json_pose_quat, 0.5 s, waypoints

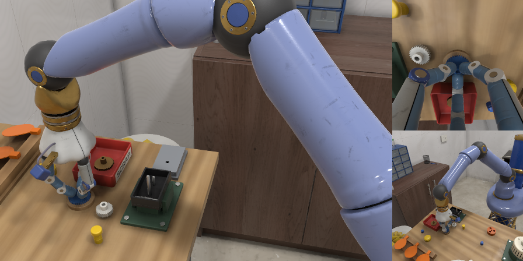R 598 -129 33, 1 1 -100, 92 -39 0, 7, tips 0 -11 147, 10 6 147, -11 6 147. Camera 188 353 600, 28 -75 -60, -94 -34 -1
{"arm": {"position": [0.598, -0.129, 0.033], "rotation": [0.001, -0.835, -0.550, -0.005], "gripper": 0.007, "thumb": [0.000, -0.011, 0.147], "index": [0.010, 0.006, 0.147], "middle": [-0.011, 0.006, 0.147]}}

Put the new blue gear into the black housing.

{"arm": {"position": [0.583, -0.134, 0.075], "gripper": 0.000, "thumb": [0.000, -0.004, 0.144], "index": [0.002, 0.001, 0.142], "middle": [-0.002, 0.001, 0.143]}}
